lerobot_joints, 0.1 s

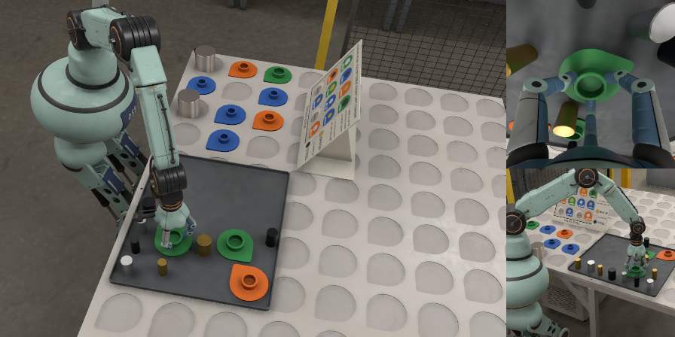R joints 51 52 87 10 36 -144, 326 -447 34, 0 0 -100, 9 100 0, 45, tips 0 -31 146, 26 15 146, -27 16 146. Torso joints 278. Base. Camera 596 -1283 1292, -5 67 -74, 98 16 7
{"j1.pos": 51.1, "j2.pos": 52.4, "j3.pos": 87.1, "j4.pos": 9.9, "j5.pos": 35.8, "j6.pos": -143.6, "grip.pos": 32, "thumb_x.pos": 0.0, "thumb_y.pos": -30.6, "thumb_z.pos": 146.2, "index_x.pos": 26.3, "index_y.pos": 15.2, "index_z.pos": 146.2, "middle_x.pos": -26.9, "middle_y.pos": 15.7, "middle_z.pos": 145.8, "t1.pos": 278.1, "forward.pos": 0.0, "left.pos": 0.0, "turn_left.pos": 0.0}

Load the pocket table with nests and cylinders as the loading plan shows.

{"j1.pos": 49.3, "j2.pos": 49.5, "j3.pos": 91.4, "j4.pos": 10.0, "j5.pos": 34.3, "j6.pos": -145.0, "grip.pos": 22, "thumb_x.pos": 0.0, "thumb_y.pos": -14.8, "thumb_z.pos": 140.9, "index_x.pos": 6.3, "index_y.pos": 3.4, "index_z.pos": 137.2, "middle_x.pos": -7.1, "middle_y.pos": 4.4, "middle_z.pos": 137.5, "t1.pos": 278.1, "forward.pos": -0.1, "left.pos": -0.2, "turn_left.pos": 0.0}
